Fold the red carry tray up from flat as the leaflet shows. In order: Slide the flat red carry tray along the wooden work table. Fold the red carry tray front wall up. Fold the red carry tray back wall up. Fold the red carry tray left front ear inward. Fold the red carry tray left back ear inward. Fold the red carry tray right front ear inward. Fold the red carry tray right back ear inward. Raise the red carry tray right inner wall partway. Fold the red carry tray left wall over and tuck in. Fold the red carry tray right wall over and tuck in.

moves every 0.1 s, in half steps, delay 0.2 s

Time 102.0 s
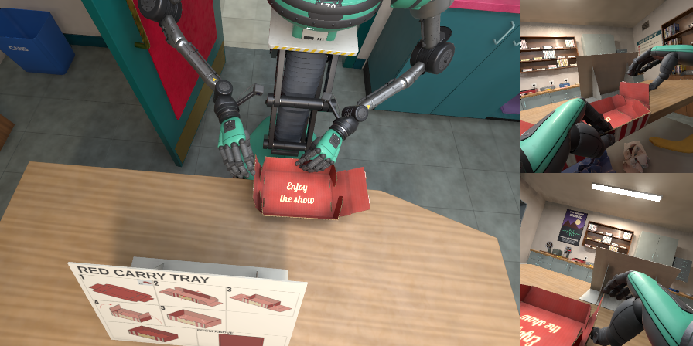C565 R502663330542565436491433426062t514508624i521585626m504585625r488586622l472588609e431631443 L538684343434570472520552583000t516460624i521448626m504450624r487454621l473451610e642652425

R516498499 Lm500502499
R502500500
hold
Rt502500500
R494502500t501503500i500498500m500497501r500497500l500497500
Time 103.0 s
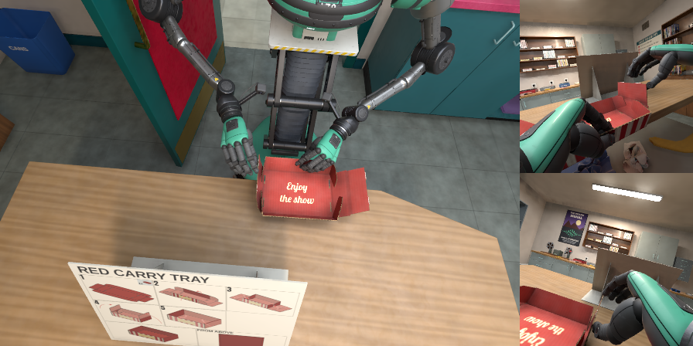C565 R500663331543564436491433426043t515518625i521576626m504575625r488577622l472577609e431632443 L538684343434570472520552583000t516460624i522448626m505450624r488454621l473451610e642652425

R427534493488484533500t500503500i500496500m500497500r500497500l500496500e482470501 L498498470500498500500
R433528488485480539500i500497500e472450476 L495496450502498500500
R443526486484478537500t500500499i500499500e467438454 L494498440506496500500t501467483i497526487m500502500
R461518481486480533500t500502500e472440442 L494498438510496499500
R480514473488482531500e482454437 L495500448512496499500
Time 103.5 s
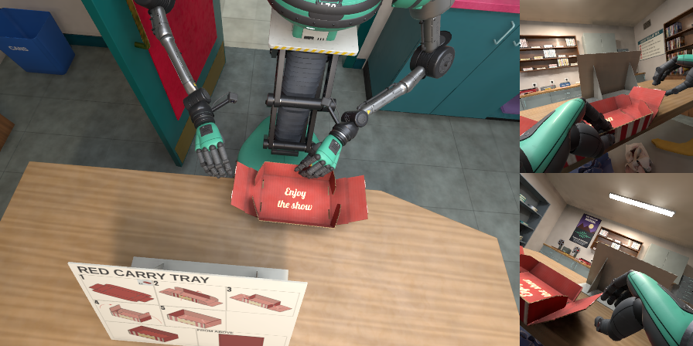C565 R482672331536567435514427433028t515525625i521567626m504568625r488568622l472570609e427624447 L536683336435570472519551584000t516460624i522449626m505450624r487453621l473451610e641652420

R492508468488484529500e492466438 L497500452514498497500
R496508466488484529500e498472440 L497500460518498497500
R494510464488482531500e502474442 L498500468524498498500
R494512462488482533500e504478444 L498502476528498498500
R491514456486480537500e508480441 L499502478534500498500
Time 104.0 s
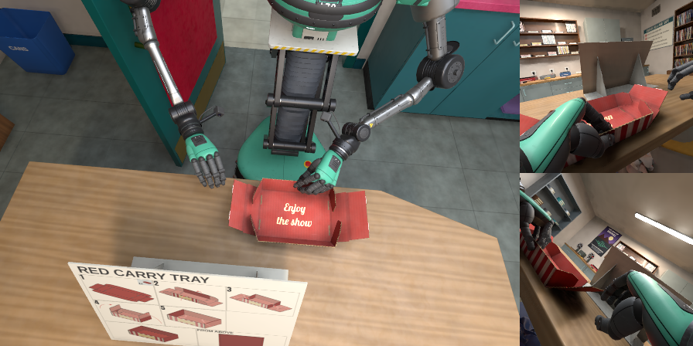C565 R476675324527568432542428445026t515526625i521567626m504568625r488568622l472570609e423613432 L535683324436574480517540590000t516460624i521449626m505449625r487453621l473451610e640647404

R489516453485478539500e512482439 L501504480540500495500
R487514449483478541500e516484441 L501506480542500495500
R491516449483478541500e520488441 L499508482538500496500
R506516443486482533500e526498442 L499508490524500496500
R520512441491488521500e532506440
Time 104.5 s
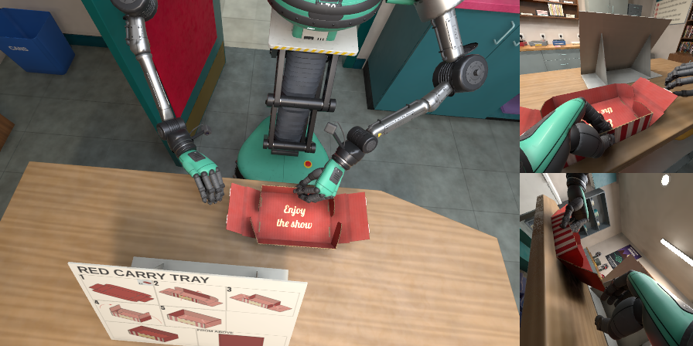C565 R472679312517566427573441465026t515526625i521567626m504568625r488568622l472570609e425609417 L535683320438578504517509598000t516460624i521449626m505450625r488453621l473451610e641635388

R519506459497496510500e522506464
R509502481
hold
hold
R528490494500498500500e503490490
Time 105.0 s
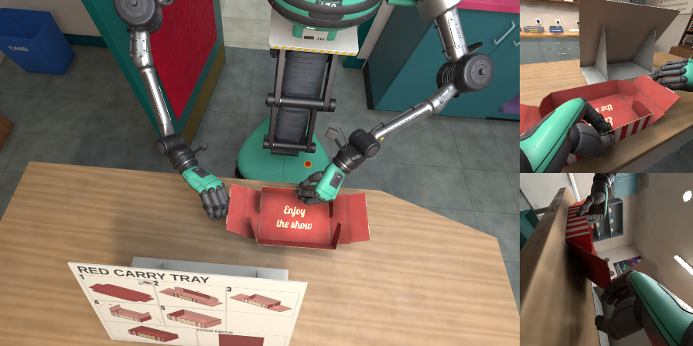C565 R474681303514564425583451473026t515526625i521567626m504568625r488568622l472570609e431609405 L535683319438578509517502598000t516460624i521449626m505450625r487453622l473451610e640631384

R555478490500496500500e507486482
R573462489500494502500e505484486
R572452493500494506500
R578452493499494508500
R580464495499494508500
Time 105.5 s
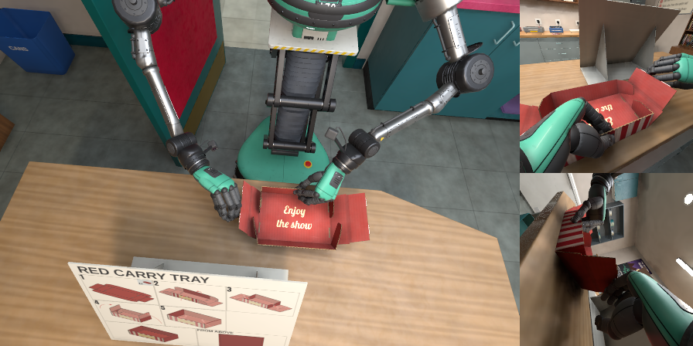C565 R483677301515564425583451475026t515526625i521567626m504568625r488568622l472570609e432607403 L535683319438578509517502598000t516461624i521449626m505450625r487453622l473451610e640631384

R574482495498494506500
R560496496498494506500
R546512497498492506500 Lt500467482m500501499r502507496
R534520496498492506500i501502500
R522528497501494508500i501503500
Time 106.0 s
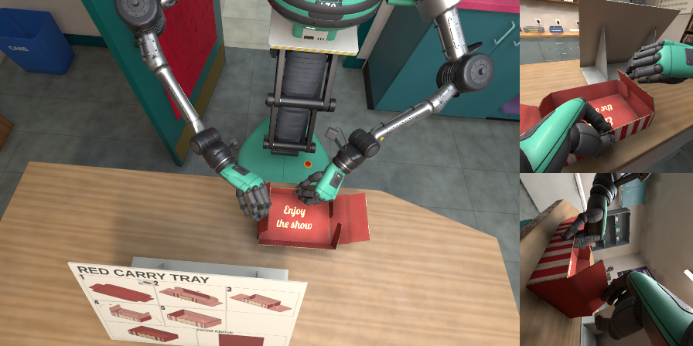C565 R502670300515564425588457481025t515526625i521565625m504568625r488568622l472570609e434607400 L535683319438578509517502598000t516460624i521449626m505450625r487453622l473451610e640631384

R514530497501494508500 Lm500501500r501506497
R508532497499494510500i501504500
R508530499499494510500
R504524500i501503501
R502512500
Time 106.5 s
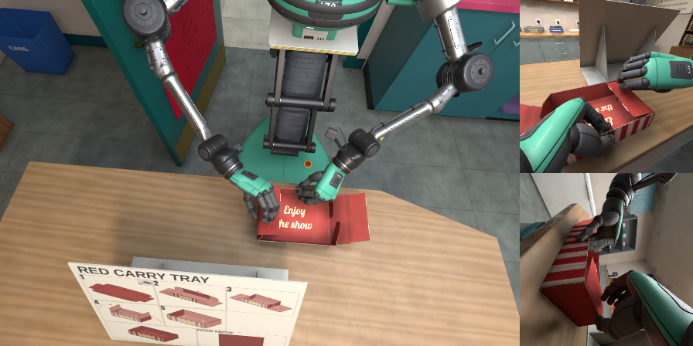C565 R506676299515564425592463486026t515526625i521566624m504568625r488568622l472570609e438609395 L535683319438578509517503598000t515460624i521449626m504449625r488453622l473451610e640631384

R498494498502502498500
R494478498502504494500
R494480498i500499500
R498492498500502496500
R500500498i499499500
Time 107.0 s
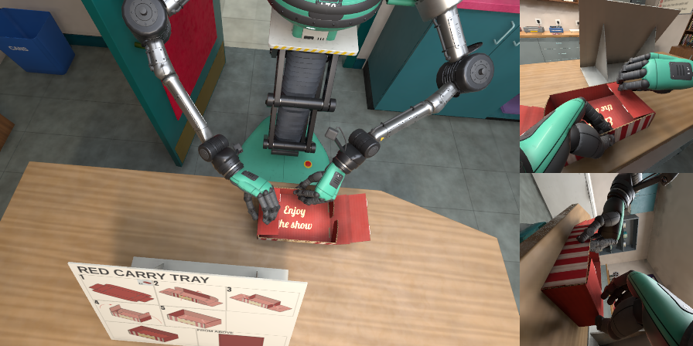C565 R506675299515565425591462485027t515526625i522569626m504568625r488568622l472570609e438609395 L535683319438578509517502598000t515460624i521449626m504449625r488453622l473451610e640631384

R500504498500500500500i499499500
R502512498498498506500
R506524498499496508500i500498500
R506522498
hold
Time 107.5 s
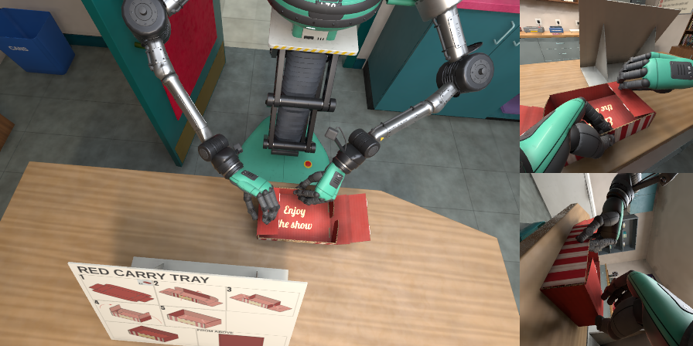C565 R506676299514564425592463486027t515526625i521569626m504568625r488568622l472570609e438609395 L535683319438578509517502598000t515460624i521449626m504449625r488453622l473451610e640631384

R500502500500500502500
Ri500498500
hold
R500504498i501497499
R500506498500500506500
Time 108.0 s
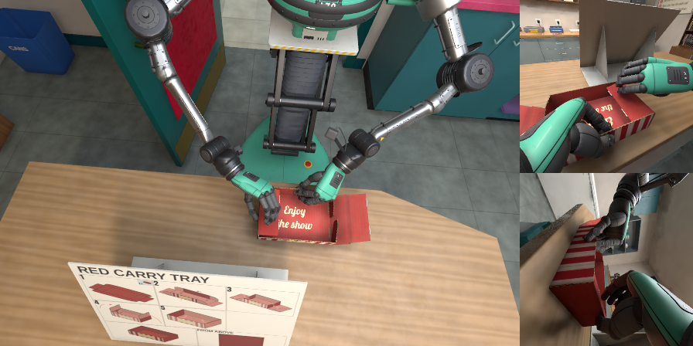C565 R507678299514564425593465487027t515526625i521568626m504568625r488568622l472570609e439609394 L535683319438578509517502598000t515460624i521449626m504449625r488453622l473451610e640631384

R502510498501498512500
R504512498501496516500
R504514498501496518500
R502512498501496520500
R504514500503496520500
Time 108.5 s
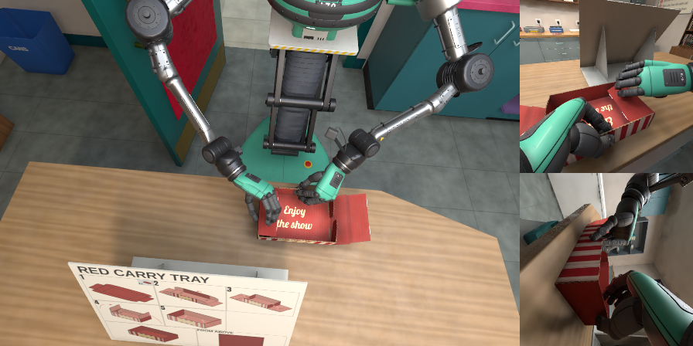C565 R507680299510565425596473489026t515526625i521566625m504568625r488568622l472570609e440609393 L535683319438578509517502598000t515460624i521449626m504449625r488453622l473451610e640631384

R506512498506494524500i499500500
R506512498508494526500
R504508496508494524500
R502508498507496520500
R502504496505498512500i501500501
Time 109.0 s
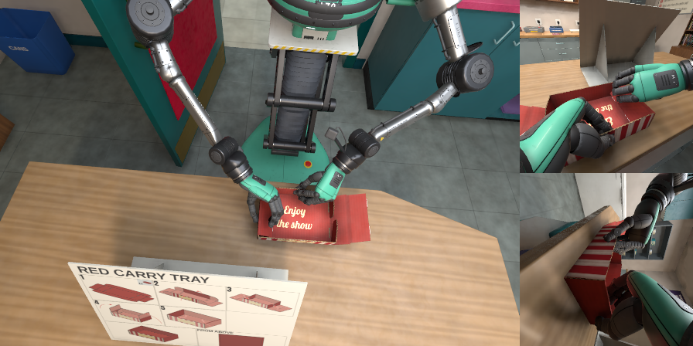C565 R507683299500569428599492492027t515525625i520566625m504568625r488568622l472570609e443604389 L535683319438578509517502598000t515460624i521449626m504449625r488453622l473451610e640631384

R502502498
Rt501502499i501500500
hold
Ri500498500m500497500r500497500l500497500
R498502498t500501500i500499500m500495500r500494500l500495500
R494502500t500499500m500495500l501494500
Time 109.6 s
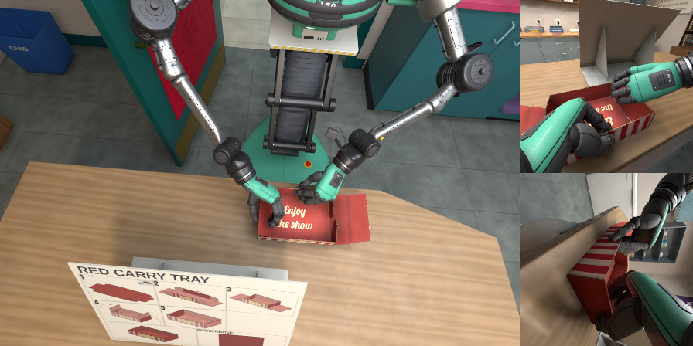C565 R507684298496571430600499493027t515525624i521567626m504568625r488568622l472570609e446599385 L535683319438578509517502598000t515460624i521449626m504449625r488453622l473451610e640631384

R494502498m500495500r500494500l501494500
R494502498m500495500r500494500l500494500
Rm500495500r500494500l500495500
R496500498i500498499m500499499l500496500
R496500498t501513498i499492498m500496498r500500499l500499500
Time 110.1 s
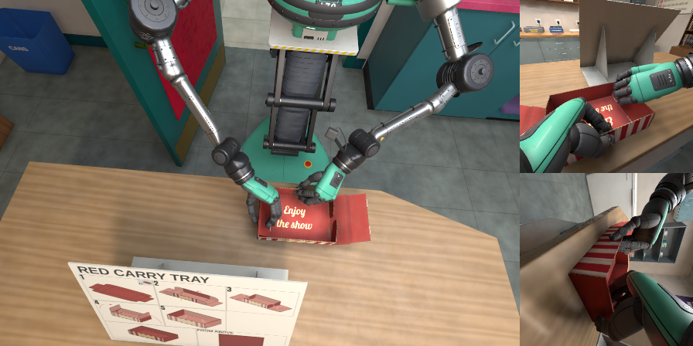C565 R507684298496571430600499494025t515525624i521568626m504561626r488560622l473562609e446598385 L535683319438578509517502598000t515460624i521449626m504449625r488453622l473451610e640631384

Rt502526492i499485496m500493496l500501500
Rt504534486i499480493m501490495r500501500
Rt503525489i500486495
R504496500t503526489i500485495m501490496r500497500l500497500
R506494502498500500500t503527488i500484495m500489496l500497500
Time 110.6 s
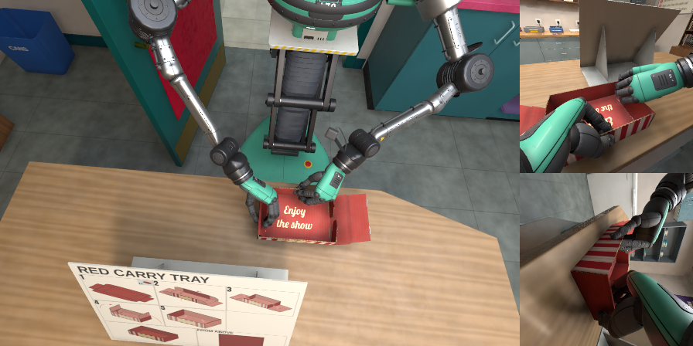C565 R505684298496571430600500493009t515535622i520561624m504558624r488558621l472559609e445598385 L535683319438578509517502598000t515460624i521449626m504449625r488453621l473451610e640631384

R508498503490500501500t503528487i499483494m500488496r500497500l500497500
R506502506478500501500t503529487m500488496r500497500l500497500
R500506506470500500500
R496508504468500500500t504531485 Lt500467483m499500500r501507496
R494510502474502502500
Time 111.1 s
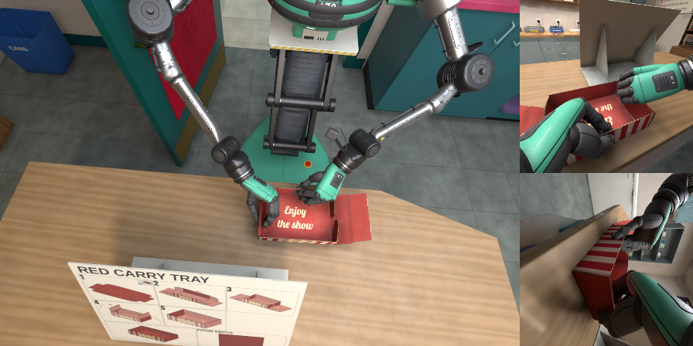C565 R506684298495566425600500493007t516534623i521558624m504555625r488554622l472556609e442607390 L535683319439578509517502598000t515461624i521450626m504449625r488453621l473451610e640630384

R494506502t504529486i499487495m501489494r501495498
R498504502t504529486i499487495m501487493r501493497l500499500
R500502502498500500500
Rt504528487i500489496m499487494r501492496l500498500
hold
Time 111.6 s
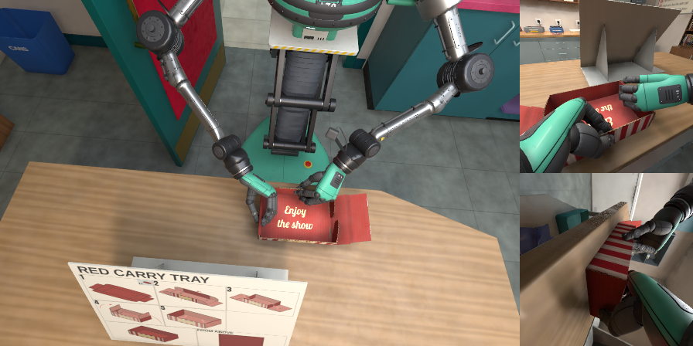C565 R506684298495552415600500494001t515538622i520554623m505554625r488554622l472554609e440624401 L535683319438578509517502598000t515461624i521450626m503449625r487453621l473451610e640631384

R500502500
R498504500
R498510500496500500500
R498514500
R498518500
